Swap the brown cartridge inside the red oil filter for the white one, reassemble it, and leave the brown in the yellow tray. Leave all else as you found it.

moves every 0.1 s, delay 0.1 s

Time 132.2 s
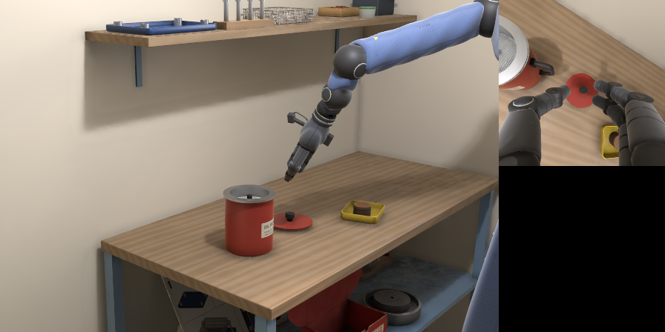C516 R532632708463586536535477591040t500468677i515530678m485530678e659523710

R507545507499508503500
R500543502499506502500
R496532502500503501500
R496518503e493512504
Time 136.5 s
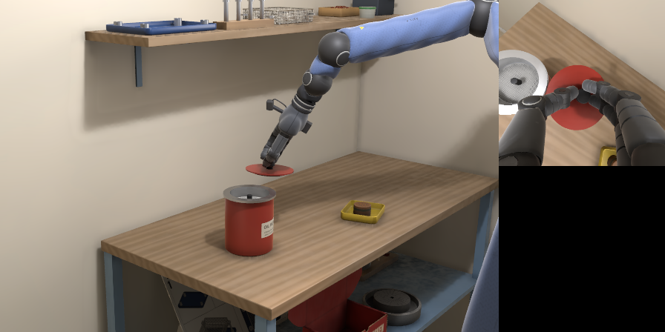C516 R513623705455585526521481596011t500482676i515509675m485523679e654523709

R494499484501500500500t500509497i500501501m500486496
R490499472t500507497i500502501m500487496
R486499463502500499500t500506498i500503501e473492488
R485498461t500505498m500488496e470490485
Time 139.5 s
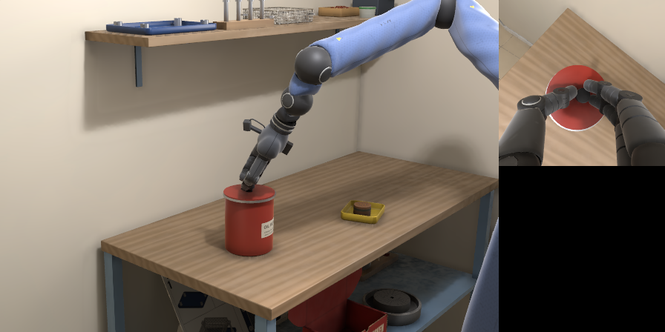C516 R499628671457585530521477595016t500480677i515513676m485524679e625517695

Rt500496500i500505500m500504499
Rt500488500i500515501m500511499
Rt500481500i500523502m500517499
Rt500475500i500529502m500523500
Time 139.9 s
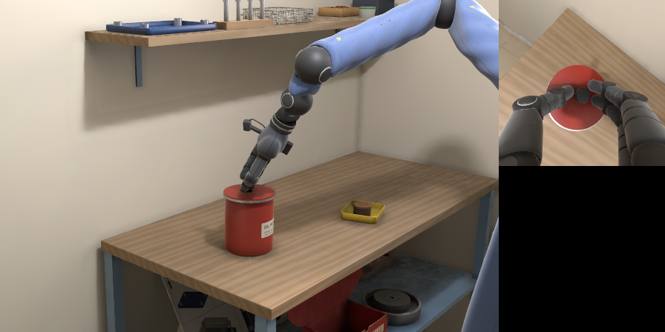C516 R499628671457585530521477595034t500471677i515523676m485531678e625517695

Rt500474500i500530501m500526500
Rt500473500i500529501m500527500
Rt500469499i500528500m500527500
Rt500460496i500528500m500525500
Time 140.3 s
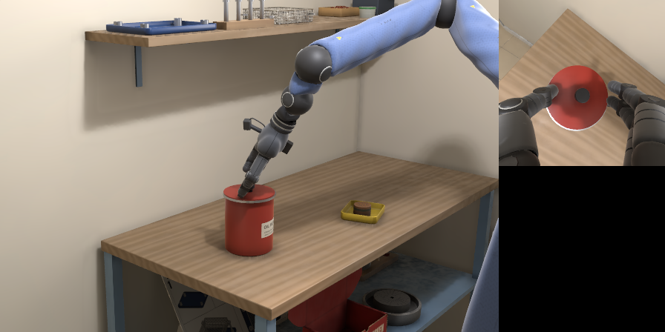C516 R499628671457585530521477595106t500437677i515564679m485567679e625517695

Rt500461494i500521500m500524499
Rt500484499m500515499
Rt500499502i500510499
hold
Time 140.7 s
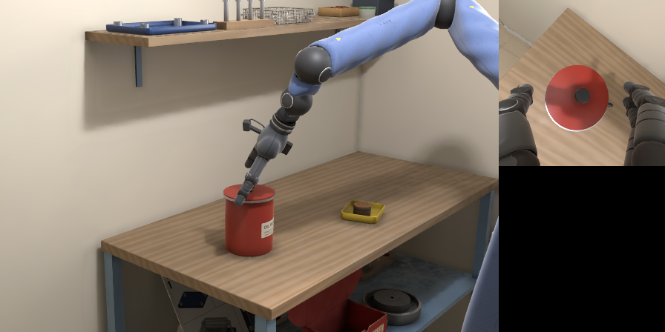C516 R499629671457585530521477595152t500404674i515585679m485590678e625517695

Rt500503502
hold
hold
hold
hold
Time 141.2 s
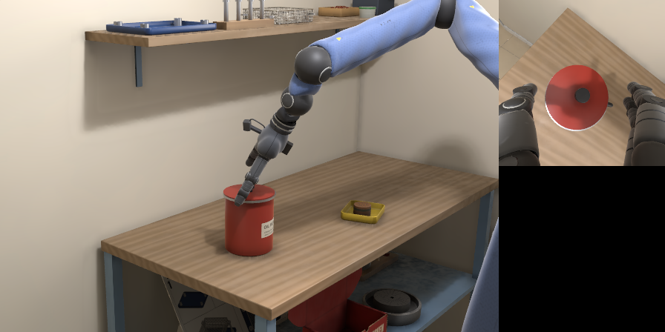C516 R499628671457585530521477595152t500408677i515591678m485590678e625517695

R500497498
R501488498
R502480497500502501500
R505480493500507504500
R508488489499511506500
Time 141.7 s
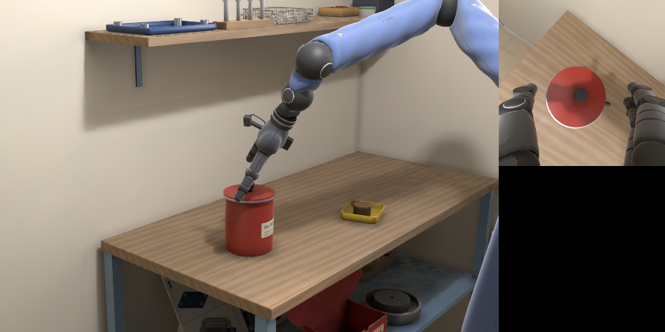C516 R499624671457585531522477595152t500408677i515591678m485590678e626515694

R510495487499514508500
R511499486499515508500
R512501486499515508500
R511501486500516508500e487493487
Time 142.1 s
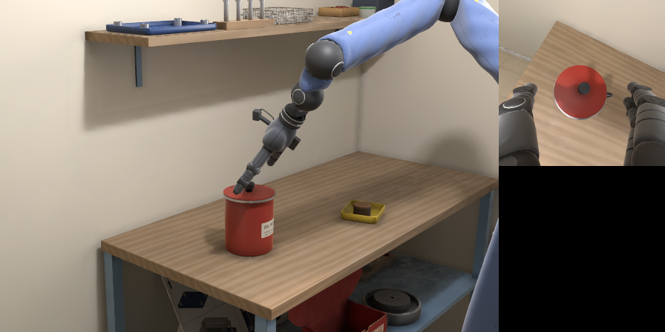C516 R503621667454581538542482589152t500408677i515591678m485590678e625512692

R511500486500516508500e484490483
R511500485500515508500e484483476
R511501485499515508500e483477469
R511501486499515508500e482480469
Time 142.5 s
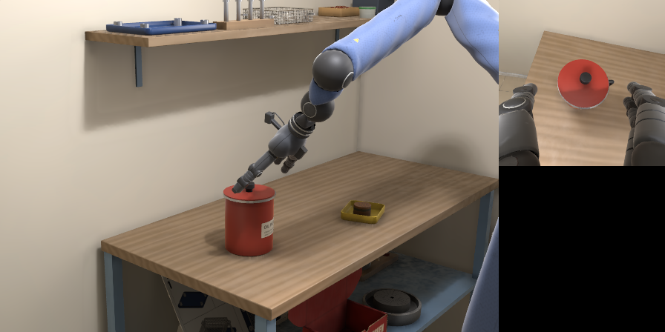C516 R508622662454575547563490577152t500408677i515591678m485590678e619507684

R510500487499514507500e483481469
R509500490500512506500e485480467
R505499493500507503500e490487477
hold
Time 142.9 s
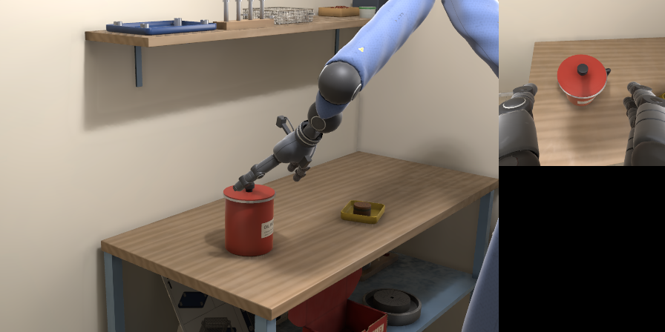C516 R513623657456571555578499563152t500408677i515591678m485590678e612497670

R500499499500501500500
hold
hold
R500498498
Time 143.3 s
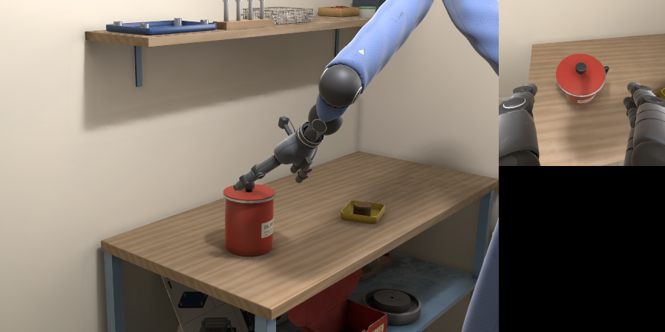C516 R513623657457570556580500561152t500408677i515591678m485590678e611496667

hold
hold
R501498498
hold
hold
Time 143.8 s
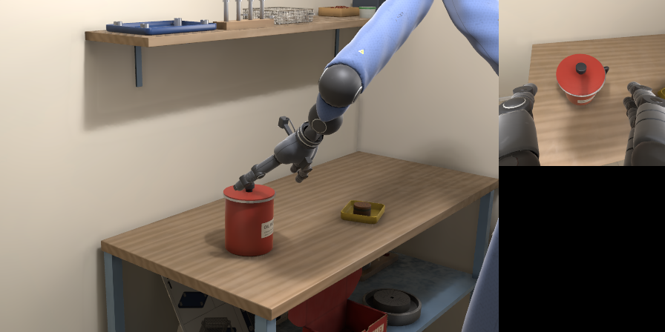C516 R513622656457570556579500561152t500408677i515591678m485590678e611495667

hold
R497512501504500503500
R493526504508500506500
R490537506511500508500
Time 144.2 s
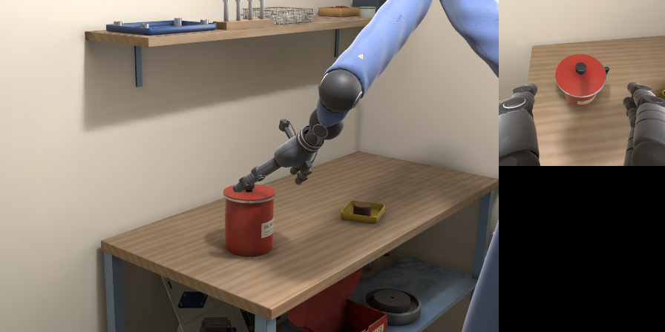C516 R512626657455567559579500561152t500408677i515591678m485590678e609496666

R490541508512500509500e446528473
R491540508511499509500e446521458
R492535509510500508500e450521456
R492530509509500507500e455529467
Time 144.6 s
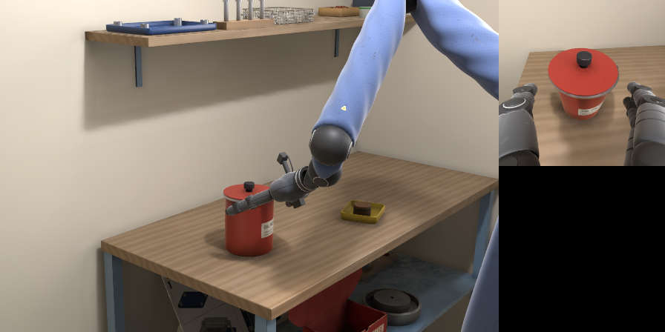C516 R508642662448551568579500561152t500408677i515591678m485590678e588506655

R492529510508500506500e461535479
R492526512507500504500e468534486
R491521512506500504500
R491517510505500504500
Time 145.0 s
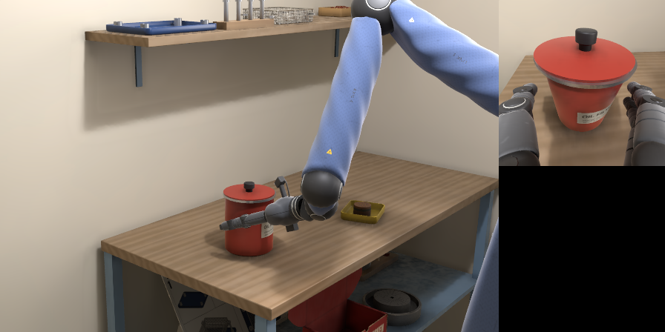C516 R504654667444540573579500561152t500408677i515591678m485590678e572518644

R492515509504500503500
R495509505503500502500
hold
R501499498
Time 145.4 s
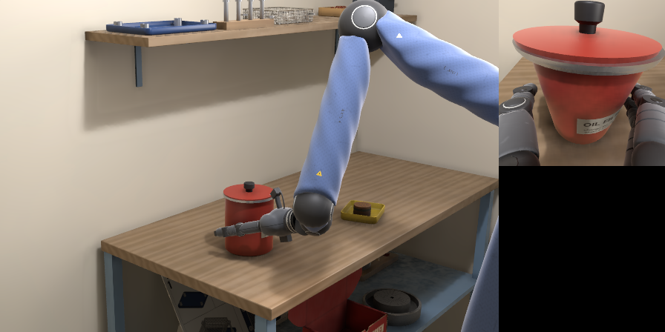C516 R501659671443534574579500561152t500408677i515591678m485590678e565527642

R501499498
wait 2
R500499499
R500500499
hold
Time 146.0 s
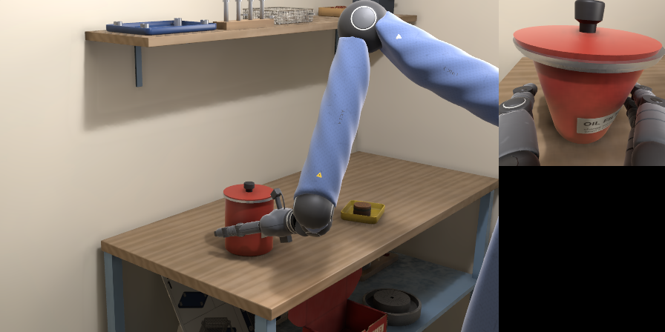C516 R501660671443534574579500561152t500408677i515591678m485590678e565528641

hold
hold
Rt500508500i500491500m500492500
Rt500512500i500487500m500488500
Rt500511500i500488500m500488500
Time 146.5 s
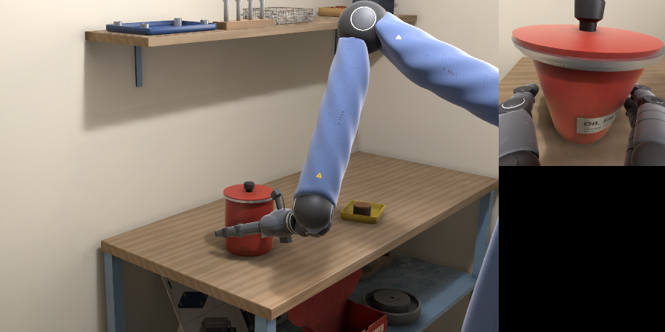C516 R501660671443534574579500561150t500413677i515585678m485585678e564528641

Rt500509500i500489500m500489500
Rt500507500i500488500m500489500
Rt500506499i500501500m500501500
Rt500506499i500502500
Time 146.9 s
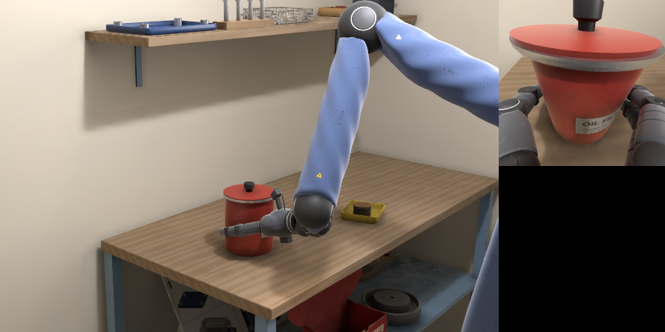C516 R501660671443534574579500561126t500425677i515574678m485574678e564528641

Rt500507499
Rt500504501i500496501m500496501
Rt500511502i500484502m500485502
Rt500524502i500473502m500474502
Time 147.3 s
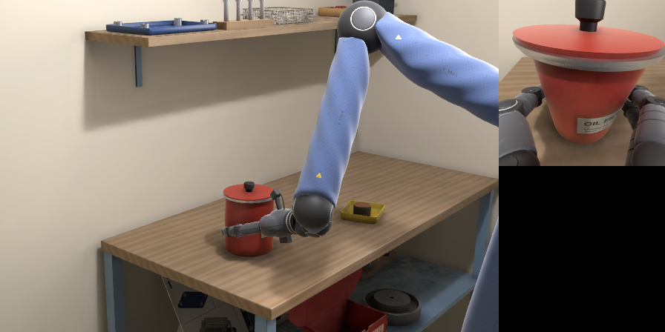C516 R501660671443534574579500561123t500430677i515576678m485577678e564528641

Rt500531500i500470502m500471502
Rt500531500m500473502
Rt500533499i500470501m500471501
R497499501500501500500
R491499507500503500500
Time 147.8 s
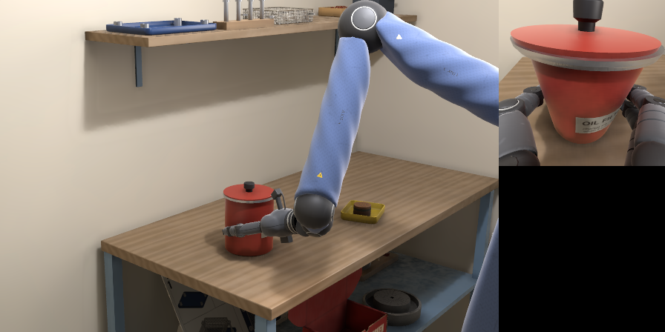C516 R501660671442534574579500562120t500431677i515573678m485573678e565528642

R484499513500505500500
R478499519500505500500
R474499524500505500500e502507512
R471499528500506500500e500509510
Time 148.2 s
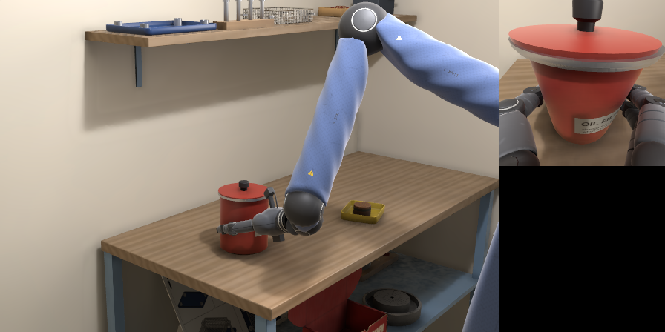C516 R496660675446535577582500557120t500430677i515572678m485573678e565529644

R469499529500507500500
R469499529500507500500
R468499530501506500500e499520516
R468499530500506500500e501527525
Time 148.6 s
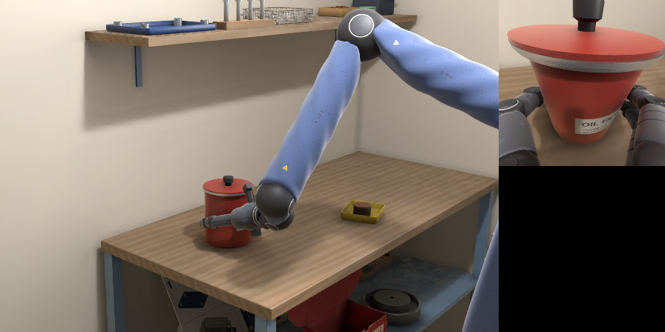C516 R485660686455535582587500548120t500430677i515573678m485573678e564533647

R470499530500506500500e500527522
R472499529500506500500
R477499522501504500500
R487499513501502500500
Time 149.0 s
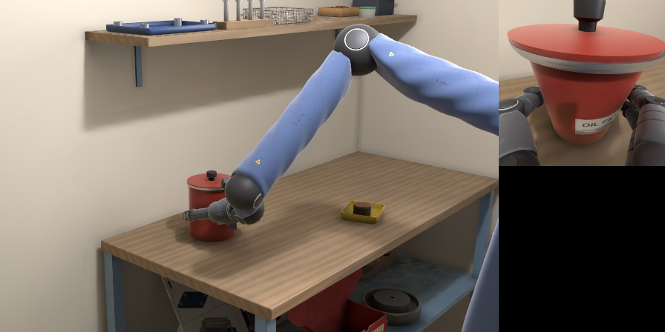C516 R473660697463535586592500540120t500430677i515573678m485573678e563543653

hold
hold
Rt500527500i500476502m500477502
Rt500510501i500491501m500491501
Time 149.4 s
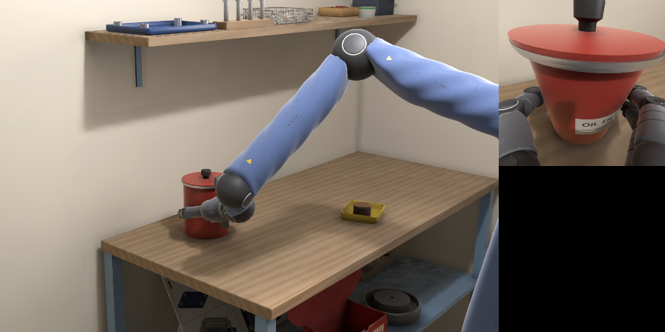C516 R470660700464534587592500538120t500430677i515573678m485573678e563544653

Rt500499500i500501500m500501500
Rt500498500i500502500m500502500
Rt500497500i500503500m500503500
Rt500497500i500503500m500503500
Rt500487500i500510501m500510501
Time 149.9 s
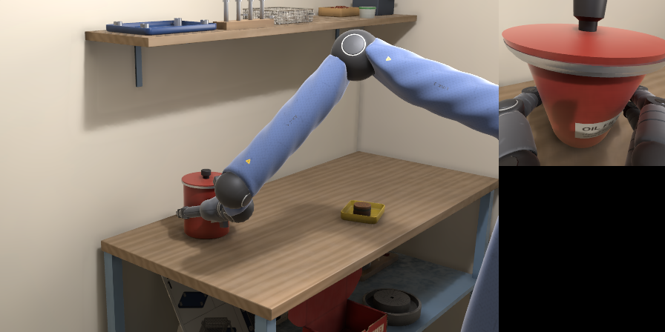C516 R470660701464534587592500538126t500427677i515576678m485576678e563545653

Rt500484501i500509502
Ri500510500m500510500
Rt500493500i500506500m500506500
Rt500497499
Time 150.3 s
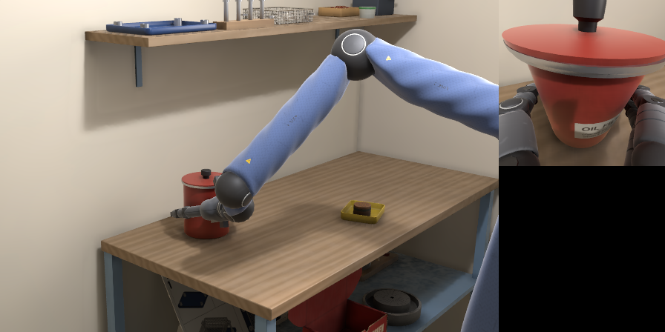C516 R470660701464534587592500538152t500411678i515587679m485587678e563544653

hold
hold
hold
hold
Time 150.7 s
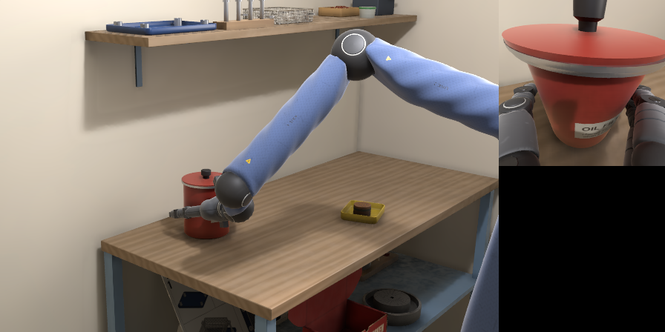C516 R470660701464534587592500538152t500408677i515591678m485591678e563544653

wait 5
R500497498
R503490491498500499500
R506481484495500498500
R509470480492500497500
R510464478490500496500
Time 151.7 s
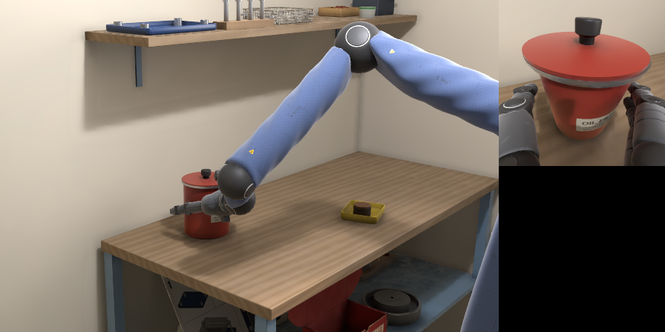C516 R471655697465539585592500538152t500408677i515591678m485591678e565540654

R509457478488500495500
R509453477487500495500e530461511
R510452475488500495500e529463507
R512454472489500495500e526468505
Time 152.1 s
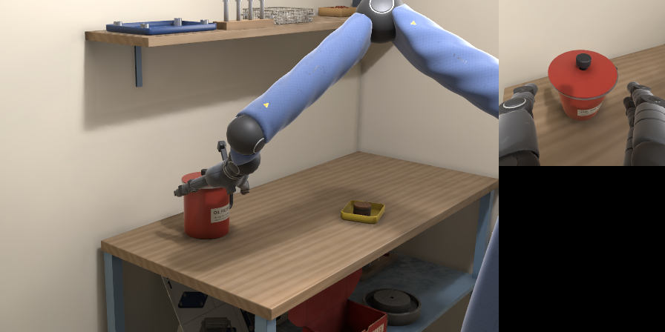C516 R476638687467555577592500539152t500408677i515591678m485591678e577523658

R513456470490500495500e524470502
R513458469490501496500e522463487
R512464472492501496500e518466483
R510471476494500497500e514478491
